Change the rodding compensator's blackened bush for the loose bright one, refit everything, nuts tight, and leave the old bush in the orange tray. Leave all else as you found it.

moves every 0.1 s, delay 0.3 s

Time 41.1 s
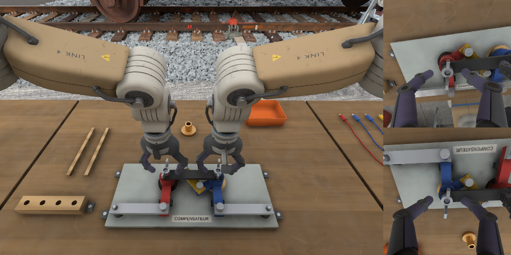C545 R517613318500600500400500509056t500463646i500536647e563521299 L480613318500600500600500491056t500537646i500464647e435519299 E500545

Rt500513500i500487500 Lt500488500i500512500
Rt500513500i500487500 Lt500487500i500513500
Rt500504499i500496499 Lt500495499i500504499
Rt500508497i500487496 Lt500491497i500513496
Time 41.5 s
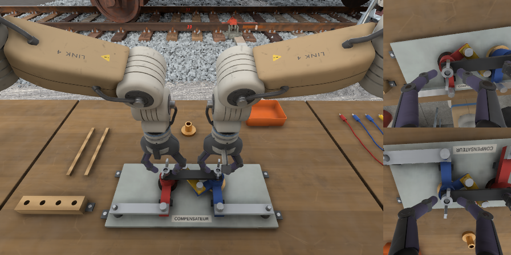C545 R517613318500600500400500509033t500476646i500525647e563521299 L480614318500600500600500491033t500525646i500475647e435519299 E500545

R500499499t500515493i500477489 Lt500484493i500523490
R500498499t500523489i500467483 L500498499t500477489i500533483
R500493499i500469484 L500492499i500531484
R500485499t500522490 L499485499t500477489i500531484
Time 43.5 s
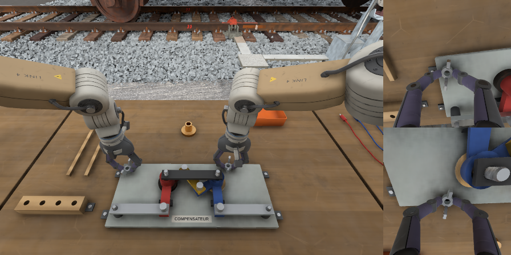C545 R529630333500600500400500509017t500483645i500517645e566533301 L446630330500600500600500491017t500517645i500484646e412529299 E500545

L501499498
hold
Rt500513495i500480492 Lt500486495i500520492
Rt500502499i500496499 L500497499t500498499i500504499
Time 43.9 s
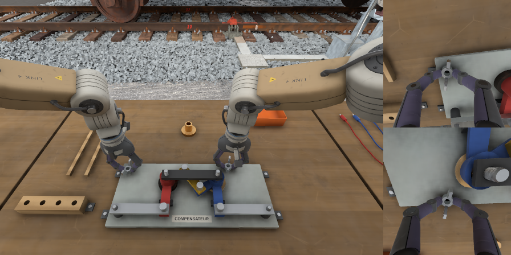C545 R529630333500600500400500509017t500483645i500517645e566532301 L446630330500600500600500491017t500517645i500484646e412530299 E500545

R500497499t500498500i500502500 Lt500502500i500498500
Rt500496500i500504500 L500497499t500503500i500496500
R499494498500498500500t500492500i500508500 L501495498t500507500i500492500
R496488495501492500500t500487500i500512500 L501490498t500510500i500490500
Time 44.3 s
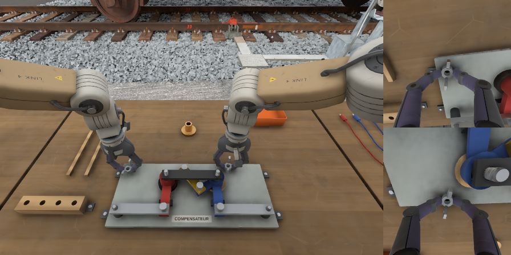C545 R529630333500600500400500509020t500482645i500518646e566532301 L446630330500600500600500491020t500519645i500482646e412529299 E500545

R490478493502484500500t500490501 L504483495500499500500t500507500i500492500
R483464490504473500500 L511472489500496500500i500496500
R478457487505464501500 L520468478500492500500
R477465486504461502500 L531476467500488500500
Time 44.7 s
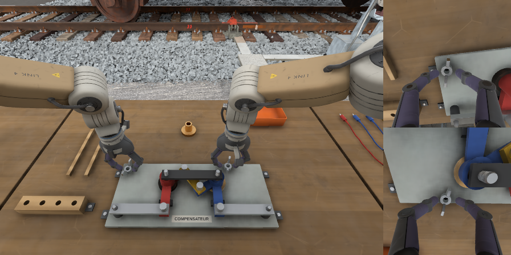C546 R528627332500600501400500501038t500472645i500527646e565530301 L447627329500600500600500491036t500527646i500475646e412528299 E500545

R476478486504460502500 L540486459500484500500
R477491487504461503500 L543495458499483500500
R477497488503461503500 L543499457499483500500
R476499487503460504500e492496498 L543502457499483500500
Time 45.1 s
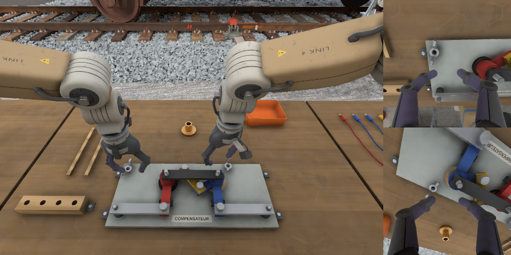C545 R517612327496600508416500445046t500469646i500531646e564516298 L459617317500600501600500508039t500528646i500472646e415522298 E500545

R476501487502461505500e492497498 L537505462499485500500
R476507487502460505500 L528510471499488500500
R479514489501464505500i500500501 L517511482500493499500
R484518493501474504500 L507506492500497499500
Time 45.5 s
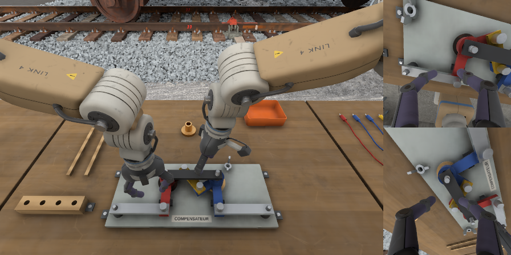C545 R507611322486599507459500409046t500469646i500531646e560514297 L476618301500600500595500531039t500528646i500472646e429524300 E500545

R490516495500484503500
R496508497500493501500 L499499499
R499502498
hold
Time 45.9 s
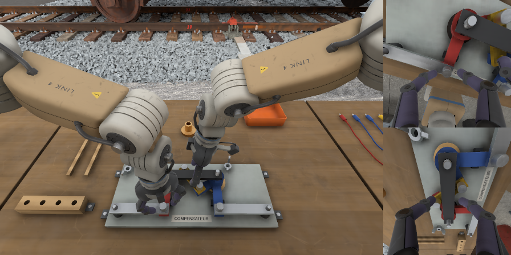C545 R499618319479598500498500400046t500469646i500532647e557519298 L480621296500600500593500537039t500528646i500472646e433527301 E500545

hold
Rt500510500i500490500 Lt500492500i500509500
Rt500512500i500487500 Lt500489501i500511501
Rt500512500i500487500 Lt500489500i500511500
Rt500503500i500496499 Lt500489500i500511500
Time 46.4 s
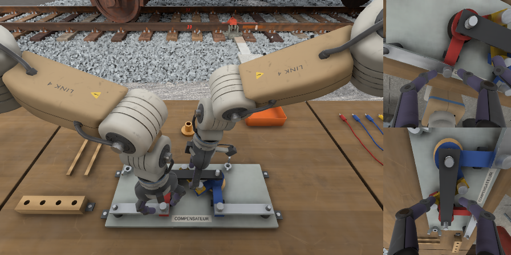C545 R499619319479598500499500400043t500470646i500530647e556519298 L480621296500600500593500537037t500527646i500473646e433527301 E500545

Rt500508497i500487495 Lt500495498i500508497
Rt500517492i500475488 Lt500488495i500518492
Rt500523489i500467483 Lt500481490i500529484
Lt500478489i500531483
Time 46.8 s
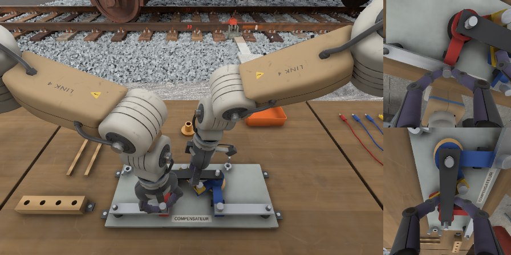C545 R499619319479598500499500400025t500479646i500520647e556519298 L480621296500600500593500537016t500516646i500484647e433527301 E500545

R500495498t500523490i500467484 L500496499t500478489i500531483
R500487498t500522490 L500489499
R501479499 L500480499
R501473499 L500471499e498474494
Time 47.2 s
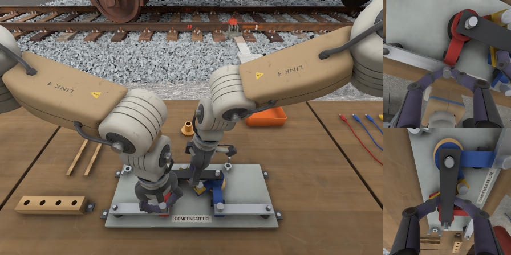C545 R499619319479598500499500400022t500481645i500519646e556519298 L480621296500600500593500537013t500515645i500485646e433527301 E500545

R501471499 L498469499500499500500e495469492
R502475498 L491477499500497500500e490477493
R509484498 L477487500500494500500
R523492497500499501500 L459494503500491500500
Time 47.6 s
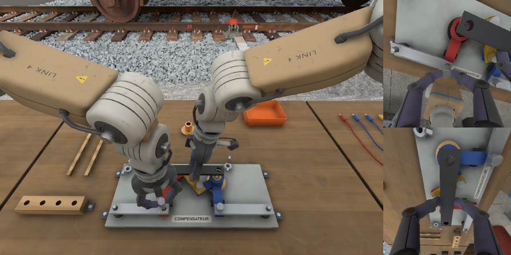C545 R499610319479598500499500400021t500481645i500519646e558513296 L480611296500600500593499537013t500515645i500485646e432518299 E500545

R540497495 L444498504499488500500
R557498493500500502500e553493496 L438499504499486501500
R568498491500500503500e565496491 L436498503500485501500
R572498490e571505487 L436498503500484501500
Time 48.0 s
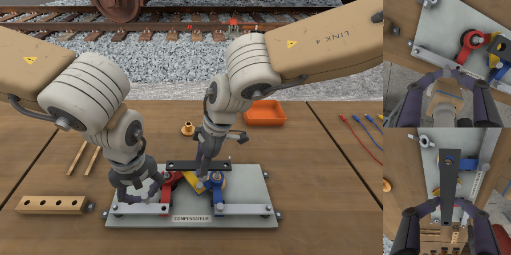C545 R506606318478598500500500400021t500481645i500519646e563510295 L467608297501600500589499546013t500515645i500485646e422515297 E500545

R572498491499500502500e571514482 L435499504500484501500
R572499492499500502500e570520475 L434499504500485501500
R572501491499500502500e566525469 L439501504500486501500
R570507491500500502500e557527466 L454505502500489501500
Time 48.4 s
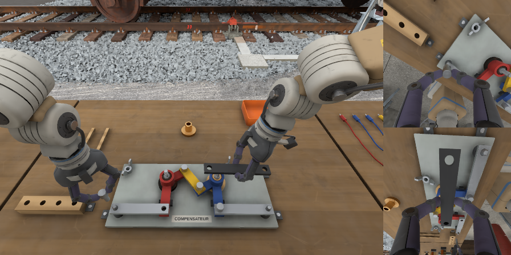C545 R537606315474597501500501400021t500481645i500519646e597511290 L437608300501600500574499567013t500515645i500485646e390517286 E500545

R565518492e546532469 L469513502500492501500
R549535494500500501500 L486522501
R532547497e514535493 L494528500
R516547498e504532502 L498525500501500500500
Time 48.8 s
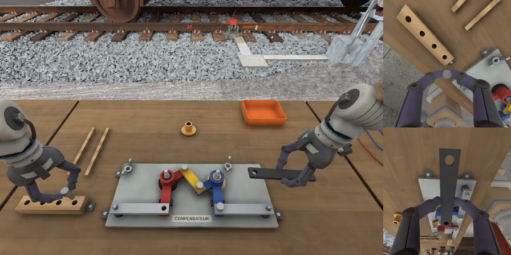C545 R565610312471596501500501400021t500481645i500519646e623522276 L417611301501600500563500578013t500515645i500485646e375522275 E500545

R504537499e498523507 L500520499
R500525498 L500516498
R499513498 L500512498
R499504499 L500505499
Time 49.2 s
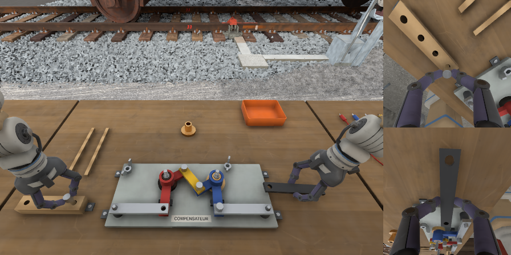C545 R574629311470595500500500400021t500481645i500519646e626535274 L415621301500600500562500579013t500515645i500485646e374528276 E500545

L500501499
R500498499
R500498499
R500499499t500514495i500479492 Lt500487494i500520491
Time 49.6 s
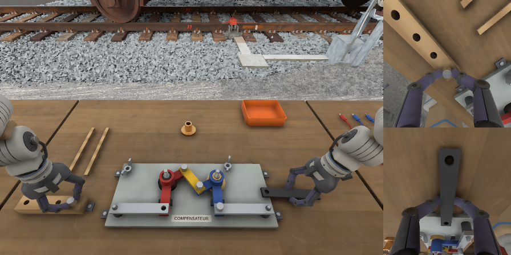C545 R574633311470596501500500400021t500481645i500519646e626537275 L415625301500600500562500579013t500515645i500485646e375530277 E500545

Rt500502499i500496499 Lt500498499i500504499
R500498499t500498500i500502500 L500497499t500502500i500498500
R500497499t500497500i500504500 Lt500503500i500496500
R496495499500501500500t500493500i500508500 L504495499500499500500t500508500i500492500
R488490500500504500500t500490500i500510500 L513490497500495500500t500515500i500486500
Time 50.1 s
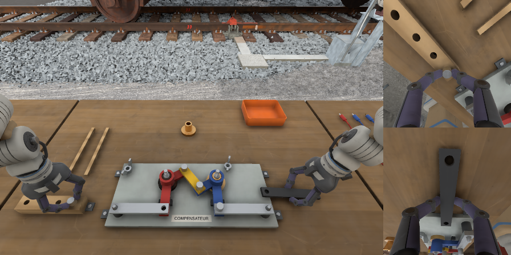C545 R574633311470596501499500400023t500480645i500519646e626537275 L415625301500600500562500579014t500516645i500485646e375530277 E500545

R475480502500509499500t500493500i500507500 L527487496499490499500t500511501i500489501
R458465503499514498500 L545490495499483499500
R445454504499519498500 L560494494499478498500
R440452504499521498500e460470530 L565497492499476497500i500499500
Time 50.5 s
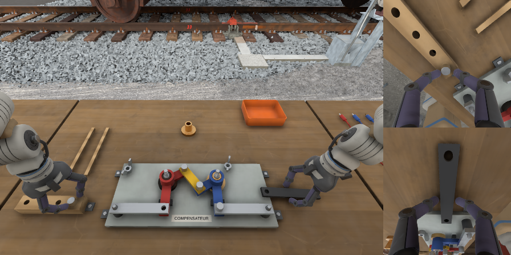C545 R572631311471596501497500400037t500473646i500526646e625536275 L418623301500600500560499580030t500524645i500477646e376529278 E500545

R437457505500522498500e449470532 L566499491499475497500
R435470504499523498500e441477532 L566501492499475497500
R436484504499523499500e435486528 L558504493499478497500
R436493505499523499500 L543509494500483497500
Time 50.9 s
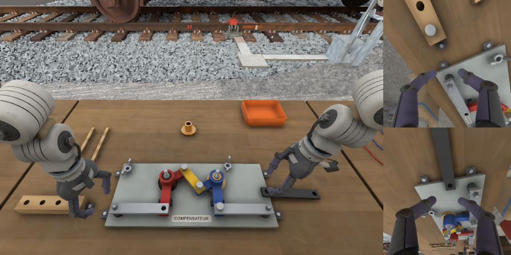C545 R548612314475596508469500405044t500470646i500530646e608524288 L444621299503600499530500595043t500530646i500470647e397528294 E500545

R436501505499522499500 L526511496500489498500
R436511504499522499500 L512507498
R442522504499520499500 L503502499
R458534503499515500500
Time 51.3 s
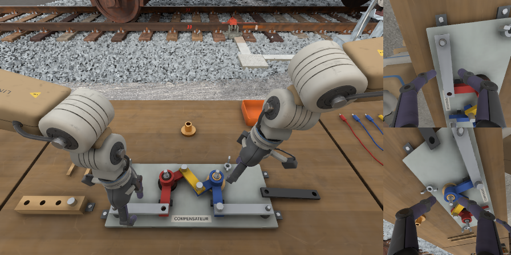C545 R525607316481597514443500418044t500470646i500530646e587520297 L464623297506600500505500600043t500530646i500470647e412530300 E500545

R475539502500509500500
R490532501501505500500
R498520499e492512500
hold
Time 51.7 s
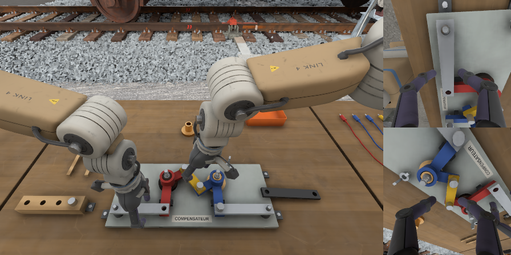C545 R501618318487598516422500437044t500470646i500530646e558530300 L468625296507600500500500600043t500530646i500470647e416533300 E500545

R501501499
hold
hold
hold
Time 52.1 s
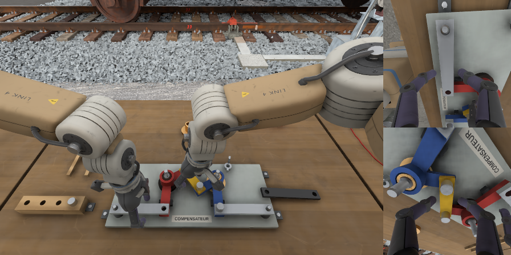C545 R499625318488598517420500440044t500470646i500530646e555533300 L467625296507600500500500600043t500530646i500470647e415533300 E500545

hold
R502499499
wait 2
R501498499
hold
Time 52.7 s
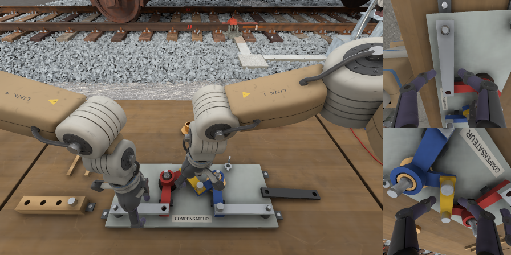C545 R499625318488598517420500440044t500470646i500530646e556533300 L467625296507600500500500600043t500530646i500470647e415533300 E500545

Rt500503500i500497500 Lt500496500i500504500
Rt500511500i500489500 Lt500488500i500512500
Ri500489500 Lt500488500i500512500
Rt500511500i500489500 Lt500489500i500512500
Rt500501500i500497500 Lt500496498i500507498
Rt500507498i500488496 Lt500489495i500517493
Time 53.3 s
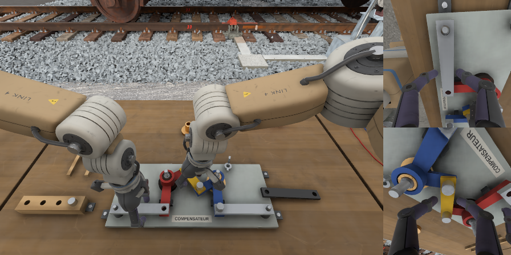C545 R499625318488598517420500440028t500478646i500523646e556533300 L467625296507600500500500600026t500521646i500478647e415533300 E500545

Rt500516493i500476489 Lt500481490i500529485
Rt500523489i500468483 Lt500479490i500530484
Ri500469484 Lt500479490i500530484
R501493499t500522490i500468484 L501497497500502499500t500477490i500532484
R501486499 L500495495500505497500
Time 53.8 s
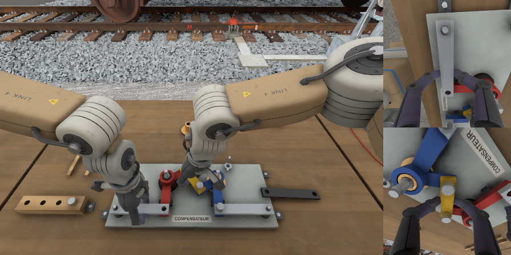C545 R499625318488598517420500440020t500482645i500518646e556533300 L467626296507600500500500600020t500518645i500482646e415533300 E500545

R500479499 L499495492500510497500
R501473498 L499497489500515499500
R506465494500503500500 L499498488500517501500
R513458488500508500500 L499499488501516503500
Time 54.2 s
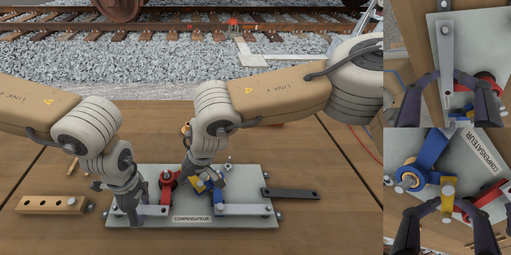C545 R499622318488598517420500440020t500482645i500518646e556532300 L467625295509600499505500600019t500518645i500482646e414533300 E500545

R524463478500516500500e517468494 L500502489502514506500
R535475468500524500500e522468493 L500504491503511509500
R544487461500529500500e521472492 L501504494503506511500e534495503
R547495458499531500500e517473490 L501504497504502510500e534493501
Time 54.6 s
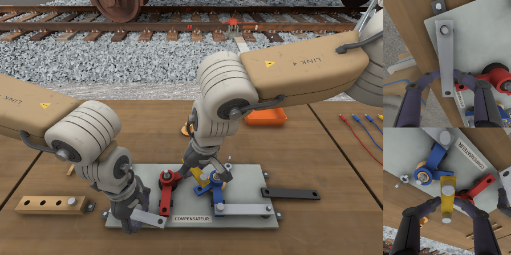C545 R504607314490598518414500449020t500482645i500518646e562520298 L467626290505600498530500595019t500518645i500482646e417532300 E500545

R548499458499532500500e513477490 L501502499503501506500e523495500
R545499459499531499500e510484493 L501499499501500502500
R535498467499525499500e508491496
R524499477499517499500e505495497
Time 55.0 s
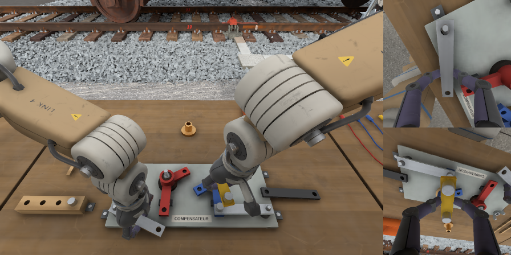C545 R522604298497598522401500489019t500482645i500518646e568508295 L466628289492600503536500593019t500518645i500482646e429530302 E500545

R512499488499509499500
hold
R501498498500501500500
hold
